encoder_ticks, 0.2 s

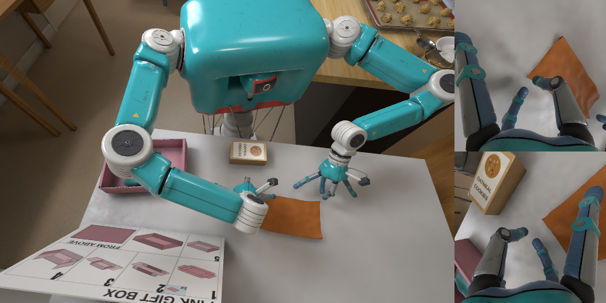R joints 90 38 -87 83 125 -82 77, 412 -89 817, -50 17 -85, 79 -32 -53, 14, tips 0 -14 123, 93 0 111, 0 14 123, -94 0 111. L joints 74 61 -80 128 46 -66 -107, 466 172 801, 52 -17 -84, 79 -28 54, 14, tips 0 14 123, 96 0 109, 0 -14 123, -96 0 108. Torso joints 335. Base. Camera 606 -216 1488, -45 13 -88, 19 98 5
3067,2481,1056,2987,3472,1111,2924,14,0,-14,123,93,0,111,0,14,123,-94,0,111,2886,2745,1143,3499,2569,1292,836,14,0,14,123,96,0,109,0,-14,123,-96,0,108,335,0,0,2048

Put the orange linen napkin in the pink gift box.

3067,2481,1056,2990,3468,1111,2920,14,0,-14,123,96,0,109,0,14,123,-97,0,108,2887,2746,1144,3499,2571,1293,835,14,0,14,123,96,0,109,0,-14,123,-95,0,109,334,0,0,2048
